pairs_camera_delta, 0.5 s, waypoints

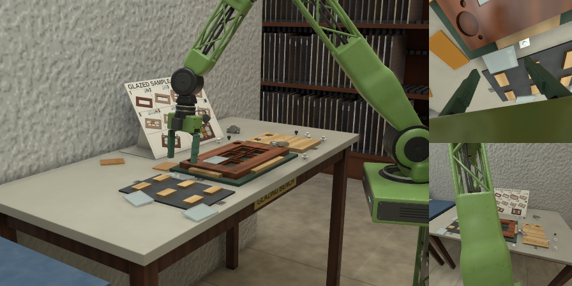R -104 47 1601, -8 99 14, 76 15 -64, 93. Base. Camera 497, 0 -97 -25

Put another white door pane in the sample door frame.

position x=-8 y=+50 z=+3 rotation rx=+0.0 ry=-4.3 rz=-0.2 | base forward=+0 left=+0 turn_left=+0.0
